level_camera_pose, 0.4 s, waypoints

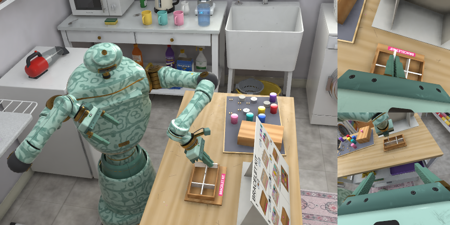R -310 912 1082, 77 62 -15, -22 3 -98, 110. L 82 1061 1024, 58 81 -11, -19 0 -98, 3. Base. Camera 2013, -5 61 79, 100 8 0
R423728520577562485478503402110 L521765506558581489481500402003 B500500500

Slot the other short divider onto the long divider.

R423728521577562485479503402110 L520770505557581486478499403000
